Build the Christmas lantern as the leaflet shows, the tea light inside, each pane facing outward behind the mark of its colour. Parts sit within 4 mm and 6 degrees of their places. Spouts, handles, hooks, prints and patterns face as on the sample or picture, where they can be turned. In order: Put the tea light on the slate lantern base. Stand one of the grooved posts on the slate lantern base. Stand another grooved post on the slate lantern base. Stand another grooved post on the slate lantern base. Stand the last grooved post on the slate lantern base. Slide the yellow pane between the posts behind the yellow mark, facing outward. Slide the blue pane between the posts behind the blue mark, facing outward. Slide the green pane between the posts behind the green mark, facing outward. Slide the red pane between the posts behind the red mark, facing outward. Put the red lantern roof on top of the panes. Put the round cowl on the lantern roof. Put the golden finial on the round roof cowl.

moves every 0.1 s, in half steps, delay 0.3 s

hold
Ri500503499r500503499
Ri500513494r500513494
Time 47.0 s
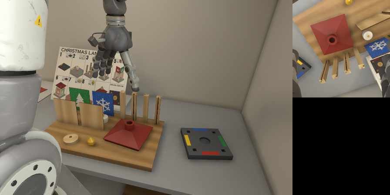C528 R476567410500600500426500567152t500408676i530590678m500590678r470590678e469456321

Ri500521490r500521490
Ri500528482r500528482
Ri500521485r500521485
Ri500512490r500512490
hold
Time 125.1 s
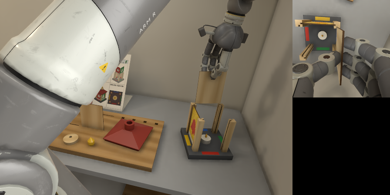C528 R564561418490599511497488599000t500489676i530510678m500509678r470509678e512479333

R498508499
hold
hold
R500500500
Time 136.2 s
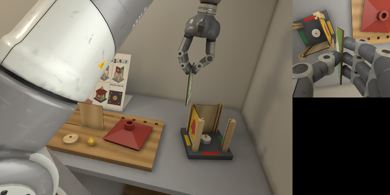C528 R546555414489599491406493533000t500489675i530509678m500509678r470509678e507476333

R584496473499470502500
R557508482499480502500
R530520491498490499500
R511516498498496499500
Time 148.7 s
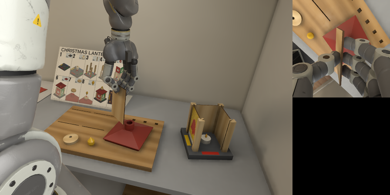C528 R480575409496600507585500552000t500488675i530509678m500509678r470508678e470455320

R552482486495538497500
R550480485497538498500
R553482484497536498500
R553482484497536498500
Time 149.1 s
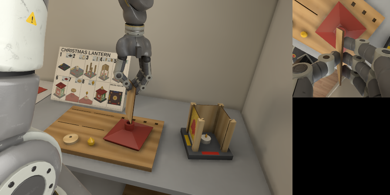C528 R492571406498600505596500526000t500488675i530509678m500509678r470508678e471455318

R552482486497536498500
R552480486497536498500
R550482485498538496500
R553482484498538496500
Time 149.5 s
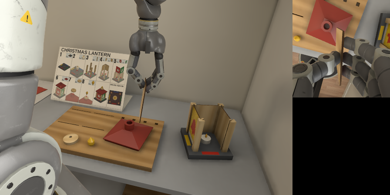C528 R502567403500600503600500501000t500488675i530509678m500509678r470508678e472454317

R551482483498536496500
R552480486498536496500
R552480486498536496500
R552482486499536494500
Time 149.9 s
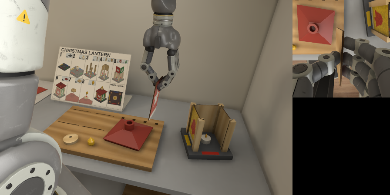C528 R513563400503600501596498473000t500488675i530509678m500509678r470508678e473455317

R551482483499536494500
R550482485499538494500i500488494
R553482484499538494500
R553482484499536494500
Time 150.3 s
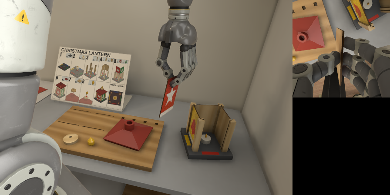C528 R526558396506600498583494444000t500488675i530509678m500509678r470508678e475455318

R552482486500536496500
R552480486500536496500
R552482486499536494500
R551484483500536493500
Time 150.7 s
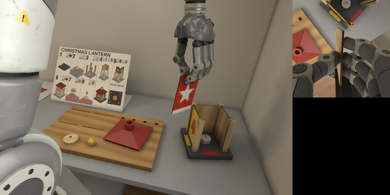C528 R538554392508600495563491423000t500488675i530509677m500509678r470508678e477456319

R548486485502534494500
R530490491500520496500
hold
hold
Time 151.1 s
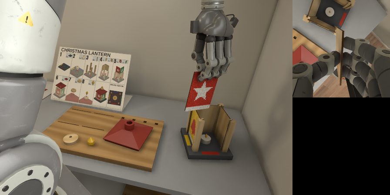C528 R550550389511599493539489408000t500488675i530509677m500509678r470508678e480458321

R499500502500500500500
R500500500
R504500498500502500500
R522496492500516496500
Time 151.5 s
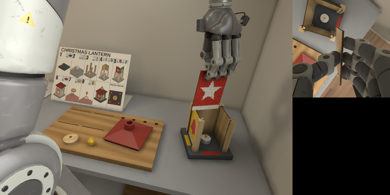C528 R553549388512599492530489405000t500488675i530509677m500509678r470508678e481458322

R544496488502530494500
R552504486502536494500
R550516485502534494500
R531528489500522496500
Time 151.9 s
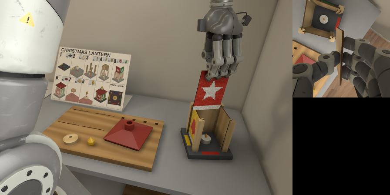C528 R555549387512599491525489404000t500488675i530509677m500509678r470508678e481458323

R515534495501510498500
R503524499
R500508500501500498500
hold
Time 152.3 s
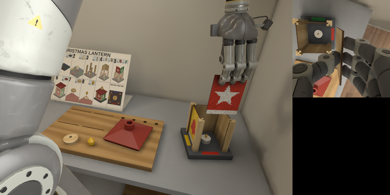C528 R565551384514598489502489401000t500488675i530509677m500509678r470508678e485461327

hold
R503504514499498502500
R505508525498498506500
R506512528498498506500
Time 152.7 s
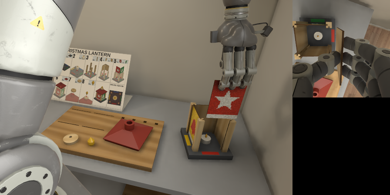C528 R566555384514598490500490401000t500488675i530509677m500509678r470508678e485462327

R506512523498500506500
R505514515500500504500e521516511
R503514509
R502510504
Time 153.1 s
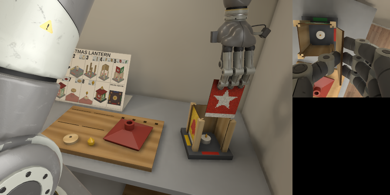C528 R566556388512599489501489401000t500488675i530509677m500509678r470508678e488465331

hold
hold
hold
hold
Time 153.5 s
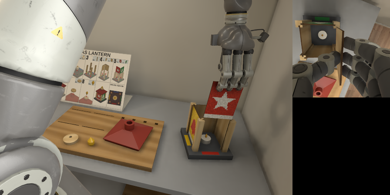C528 R567560391509599488502488401000t500488675i530509677m500509678r470508678e491467333

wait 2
R501500498
R501504498
R500506500
R500506500
R500506500
R501506498
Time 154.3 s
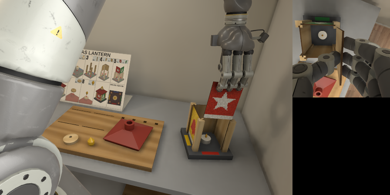C528 R567560391509599489502488401000t500488675i530509677m500509678r470508678e491467333

R501504498
R500504500
R500506500
R500508500
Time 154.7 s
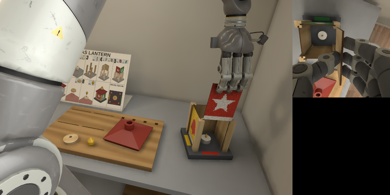C528 R567561391509599489502488401000t500488675i530509677m500509678r470508678e491467333

R500506500
hold
hold
R496510500499500497500
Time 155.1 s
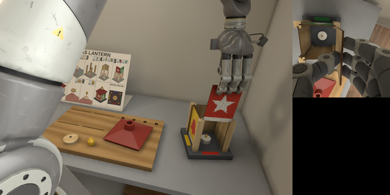C528 R568563391509599489502488401000t500488675i530509677m500509678r470508678e492468334

R491520499500500493500
R490530501501500491500
R492536502500500493500
R497548501
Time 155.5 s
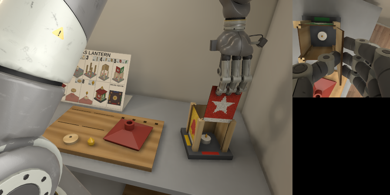C528 R568563391510599489501488401000t500488675i530509677m500509678r470508678e491468334

R500558500
R500560500
R500560500
R500560500
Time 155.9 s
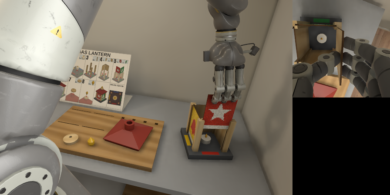C528 R566572391515598488501488401000t500488675i530509677m500509678r470508678e490468335

R500558500
R500550500
R498540499
R500528500
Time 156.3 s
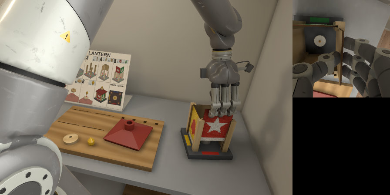C528 R566586391515598488501488401000t500488675i530509677m500509678r470508678e492472339

R500520500
Rt500522489m500487494r500487494
hold
hold
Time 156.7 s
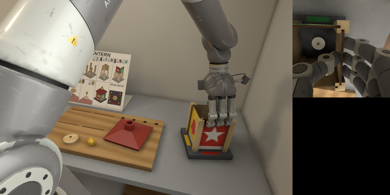C528 R566595391515598488501488401000t500488675i530509677m500509678r470508678e494475342

Rt500516492i500491496m500490496r500490496
Rt500506498i500497499m500497499r500497499
Rt500499500i500501500m500501500r500501500
R500500500t500498500i500502500m500502500r500502500
Rt500497500i500503500m500503500r500503500
Rt500496500i500504500m500504500r500504500
Rt500493500i500507500m500507500r500508500
Rt500495500i500505500r500506500
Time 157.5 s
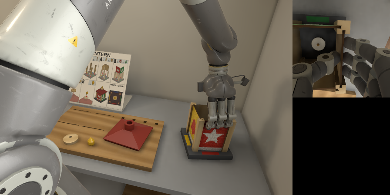C528 R566596391515598488501488401001t500486676i530511678m500510678r470510678e494475343

hold
R500498500
R500482500r500501500
R500460500500498500500
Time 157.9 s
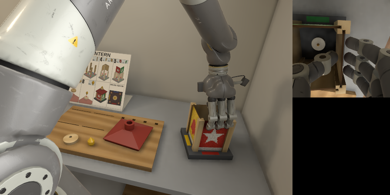C528 R566597391515598488501488401012t500481676i530517678m500516678r470516678e494475343

R498436496
R494422491
R485444479
R477484466
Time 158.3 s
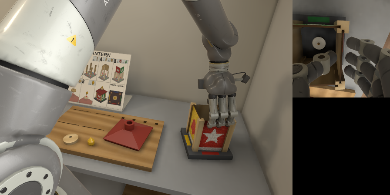C528 R566592391515598489502488401015t500480676i530517678m500518678r470518678e493474341

R481518471
R492534487
R499528497
R500512500
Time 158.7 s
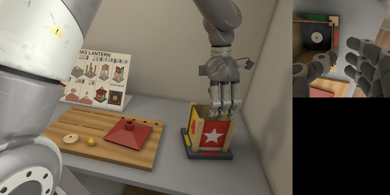C528 R563581386515598489502488401015t500480676i530517678m500518678r470518678e488467335

hold
hold
Ri500501501
Rt500492503i500512504m500507502r500511503
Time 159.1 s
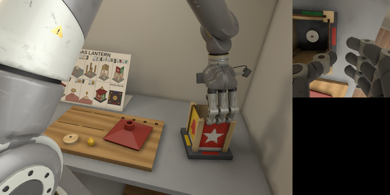C528 R562586385515598488502488401015t500480676i530517678m500518678r470518678e489468335

Rt500471508i500535508m500528506r500534507
Rt500447506i500579495m500548505r500580495
Rt500437498i500584484m500563498r500589481
Rt500452494i500564479m500549494r500570475
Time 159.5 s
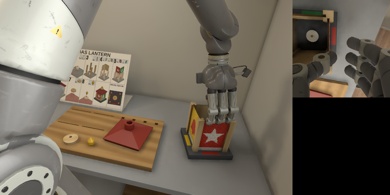C528 R562586385515598488502488401016t500479676i530520679m500519679r470520679e489468335

Rr500530485
Rt500485495i500516489r500515489
Rt500490497i500512491r500509493
R500498500t500497498i500510492m500499499
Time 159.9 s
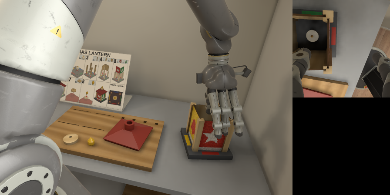C528 R562586385515598488502488401134t500422681i530604672m500579682r470608669e489468335

R493482503t500509499m500490500
R481462507502500501500t500512500m500488500
R452464515502498504500t500510499m500489500e479478477
R422484526501496506500t500509499m500489499e474480481
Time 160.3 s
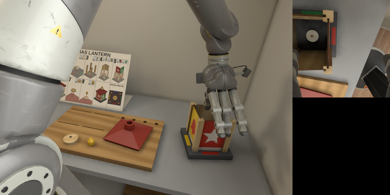C528 R562586385515598488502488401152t500407676i530622659m500589678r470623658e489468335

R408502531504496505500t500508500m500489500
R404514534504496505500t500507500m500489500
R404520531503496507500t500506500m500488500
R406524532503494507500t500507500m500488500
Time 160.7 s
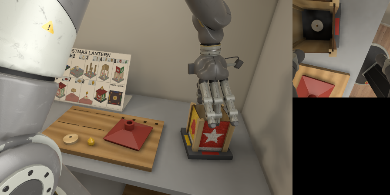C528 R551580388513599490503490401131t500421676i530624657m500575678r470625657e484464332

R408526531505494508500t500508500m500488500
R407526530505496508500t500508500m500488500
R408526531503496507500t500509499m500488498
R409528530503496507500t500509499m500488493
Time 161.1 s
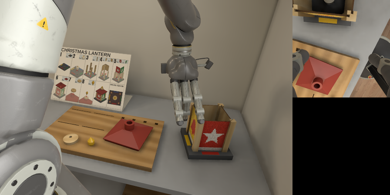C528 R533584394510599493507492401112t500427676i530624657m500563678r470625657e478462331

R409532530506496506500t500509500m500488488
R412534529506496506500t500510500m500494492
R415542528504496505500t500510500m500496492
R424552525504496505500t500510499m500497494
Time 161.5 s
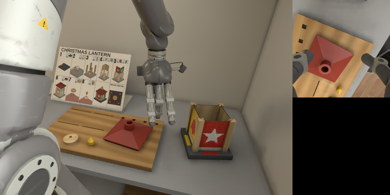C528 R509590402505600496511496401085t500437676i530624657m500546676r470625657e473462333

R450554515502496504500t500512492
R478546508t500512488
R494528501t500511488m500499500
R500510500502500501500t500509498i500497503m500491497r500498502
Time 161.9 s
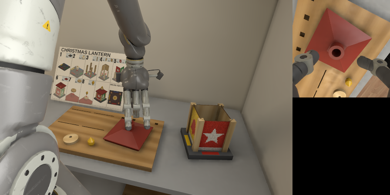C528 R491600409501600499514499401066t500448676i530624657m500537665r470625657e469465339

Rt500500499i500501500m500501500r500500499
Rt500501496m500501500
R500502500t500499495i500501499m500505501r500501499
R500514500t500499497r500505496
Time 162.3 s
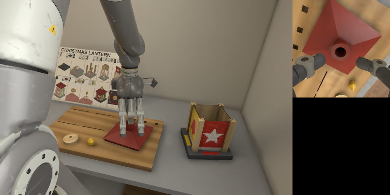C528 R488607410501600500515500401049t500462664i530624657m500534662r470625657e469467343

R500530500t500498499i500501499r500505496
R500538500r500502498
R501538498t500500499
R501532498r500500499
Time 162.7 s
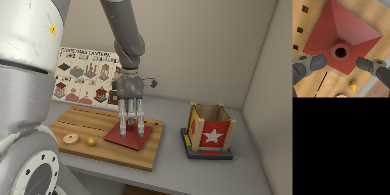C528 R488608410500600500515500401050t500463660i530623658m500536662r470622659e469468343

R500526500
R500514500r500504496
Rr500503497
Rr500503497
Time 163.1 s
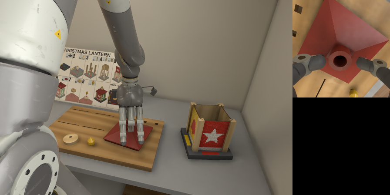C528 R488616409500600500515500401051t500462660i530623658m500536662r470622659e470472348

Rr500503497
Rt500502498m500497498r500504496
R500500500t500511498m500489498
R500502500t500503499i500501499m500495499r500504496
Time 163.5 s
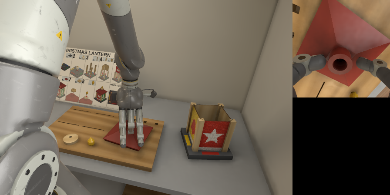C528 R488618409500600500515500401051t500462660i530623658m500536662r470620661e470472349

Rt500500499i500502498m500500499r500505495
R500502500t500501500m500496500
R500502500t500508498i500501499m500491497r500505496
R500502500t500515496i500498502m500481493r500501499
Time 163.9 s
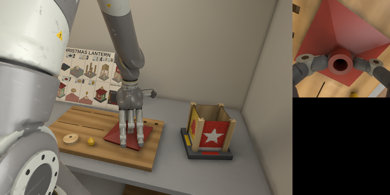C528 R488618410500600500515500401039t500467658i530623659m500529660r470619662e470473349

R500502500t500502500i500502498m500500501r500505495
Rt500504498i500501499m500491497r500503498
R500486500t500509496i500498501m500482492r500501499e507492490
R500464500t500514494i500494505m500475487r500496503
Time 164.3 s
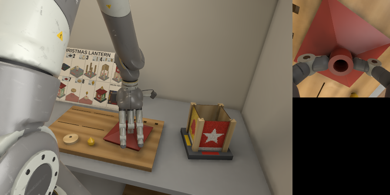C528 R488619410500600500515500401033t500471657i530621660m500526659r470619662e470473349

R504434500t500513494i500492506m500477488r500492506
R507412500t500513495i500494504m500479490r500492506
R518402502500496500500t500512495i500495504m500481491r500492506
R531402503499494502500t500511496i500494504m500482492r500492505
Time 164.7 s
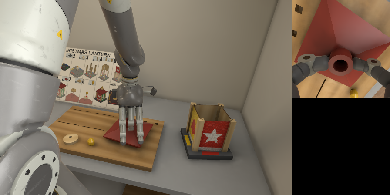C528 R488613410500600500515500401032t500470657i530615665m500525660r470618663e471471347

R549410505499492502500t500510496i500493505m500483492r500492505
R564420508500490500500i500495503m500484493r500493504
R578436508498488499500t500509496i500498501m500485493r500493504
R589452510498486499500t500509497i500502499m500486494r500494503
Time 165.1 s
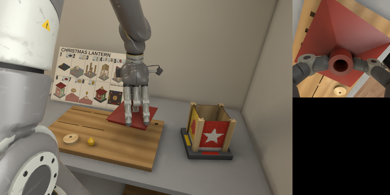C528 R493592410500600500518500402032t500470658i530609670m500526660r470608670e470463336

R595468511499484502500r500495502
R599478512500484500500t500508497r500496502
R602486511500484500500m500487494r500496502
R602490511500484500500r500496502
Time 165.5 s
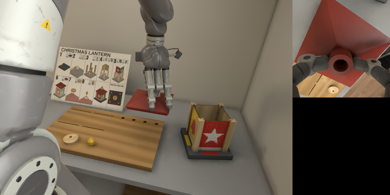C528 R511579412500600500528500404032t500470658i530602674m500526660r470600674e474462333

R602492511501484498500
R602492511501484498500
R598494511501484498500
R593500510500484500500
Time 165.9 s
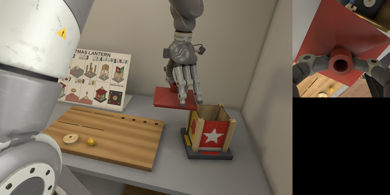C528 R534576415500600499540500408032t500470658i530606672m500526660r470596676e484467337

R567510507500490500500
R536520504501496498500e527520506
R511516502
hold
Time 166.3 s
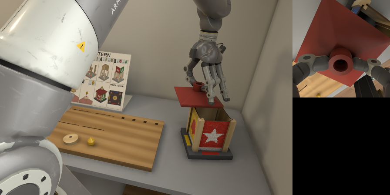C528 R555576417500600499551499414032t500470658i530606671m500526660r470595676e496476343

hold
hold
hold
R511500479501500498500
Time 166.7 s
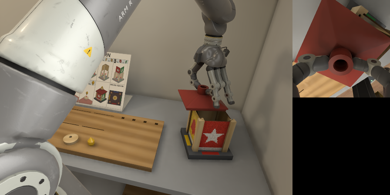C528 R557579417500600499551499414032t500470658i530606671m500526660r470595676e499479344

R523500458502500497500
R528498446503502495500
R528498446503504495500
R521506461502502497500
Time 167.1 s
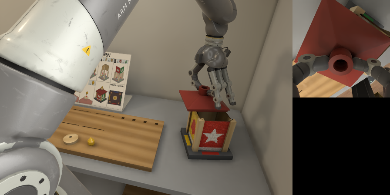C528 R559579414502600500551499414032t500470658i530606671m500526660r470595676e499478342

R514514475501502498500
R505514489
R501508498
R501504503
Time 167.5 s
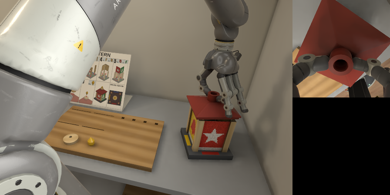C528 R564580405505600502550500413032t500470658i530606671m500526660r470595676e499473336

R501502506
R500502504
R499502502
R502502497
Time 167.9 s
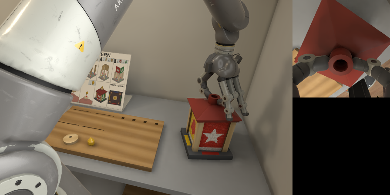C528 R565582404505600502549500413032t500470658i530606671m500526660r470595676e500473336

R507502493
R506502494
R501504498
R500502504
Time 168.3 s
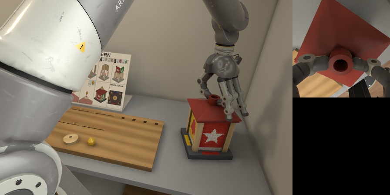C528 R565583404505600502549500413032t500470658i530606671m500526660r470595676e500474337

R500500507
R501500506498500503500
R503504502497500505500
R503506499498500506500
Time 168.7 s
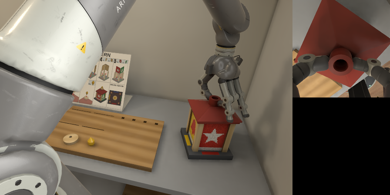C528 R566584405505600502549500413032t500470658i530606671m500526660r470595676e501474337

R498506496498500506500
R498504496
hold
hold
